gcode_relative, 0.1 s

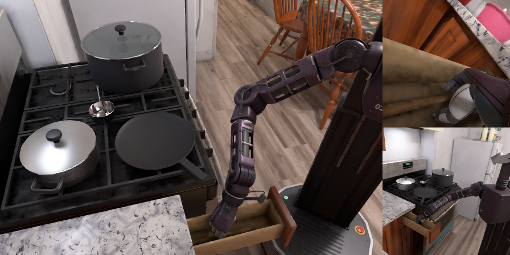R 528 -308 768, 6 -6 -100, 100 1 6, 27, tips 13 12 104, 13 66 105, 5 37 63, -8 34 56, -18 33 50. Camera 941 -168 1640, -62 -37 -70, -51 86 -1

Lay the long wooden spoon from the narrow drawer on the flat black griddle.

G91 G1 X-0.2 Y0.1 Z-2.4 A0.0 B0.0 C0.0 S27.1
